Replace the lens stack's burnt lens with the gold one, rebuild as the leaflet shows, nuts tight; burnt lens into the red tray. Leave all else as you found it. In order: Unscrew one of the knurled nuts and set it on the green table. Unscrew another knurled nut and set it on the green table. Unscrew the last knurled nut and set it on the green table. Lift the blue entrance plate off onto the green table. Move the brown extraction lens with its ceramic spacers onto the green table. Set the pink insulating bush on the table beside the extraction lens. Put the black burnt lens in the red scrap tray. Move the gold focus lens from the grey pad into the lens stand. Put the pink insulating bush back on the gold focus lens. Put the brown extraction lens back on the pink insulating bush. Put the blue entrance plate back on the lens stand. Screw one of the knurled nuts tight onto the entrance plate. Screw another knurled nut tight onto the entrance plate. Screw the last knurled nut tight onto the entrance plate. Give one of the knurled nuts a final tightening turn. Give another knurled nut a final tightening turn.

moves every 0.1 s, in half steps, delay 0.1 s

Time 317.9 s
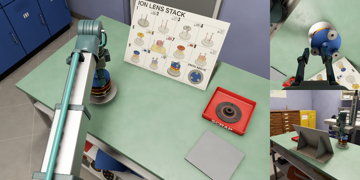C552 R466678405500600500470500595037e463627380

hold
hold
hold
hold
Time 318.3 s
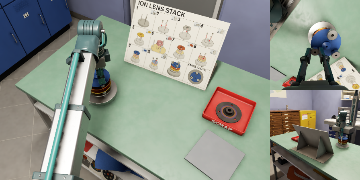C552 R466678405500600500470500595025e463627380

hold
hold
R500500500500542500500
R500500500500584500500
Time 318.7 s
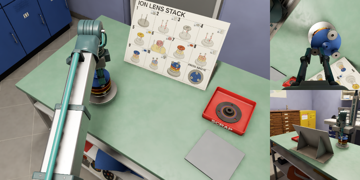C552 R466678405500600500471500596024e463627380

R500500500500620500500
R500500500500634500500
R500500500500638500500
R500500500500638500500
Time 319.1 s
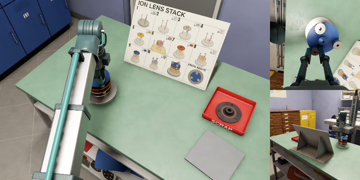C552 R466678405500600500531500595024e463627380

R500500500500640500500
R500500500500640500500
R500500500500640500500
R500500500500640500500
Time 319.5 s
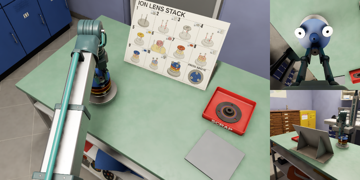C552 R466678405501600500588500547024e463627380

R500500500501640501500
R500500500501640501500
R500500500501642501500
R500500500500636500500
